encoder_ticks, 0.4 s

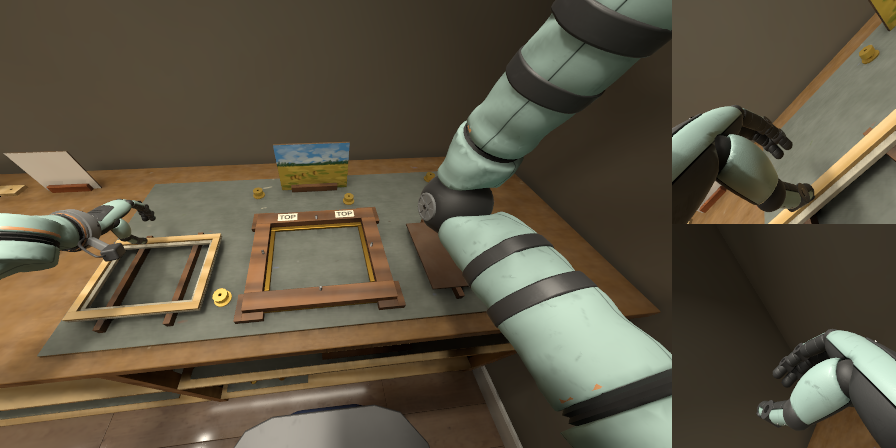R joints 94 11 19 116 15 -138 119, 530 -285 520, 97 15 -19, 17 -98 9, 26, tips 13 20 105, 18 59 105, 3 59 105. L joints 38 98 -35 124 53 -51 82, 529 362 92, 30 0 -95, -95 -1 -30, 39, tips 13 -14 104, 18 -66 105, 4 -65 105. Torso joints 188. Base. Camera 181 -7 464, 66 -8 -75, -9 -100 2
3118,2174,2265,3369,2219,483,3404,26,13,20,105,18,59,105,3,59,105,2481,3159,1646,3455,2655,1473,2986,39,13,-14,104,18,-66,105,4,-65,105,188,0,0,2048

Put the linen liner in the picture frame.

3119,2173,2266,3370,2219,482,3404,27,13,20,105,18,59,105,4,60,106,2495,3075,1604,3391,2685,1446,2918,39,13,-13,104,18,-66,105,4,-66,105,187,0,0,2048
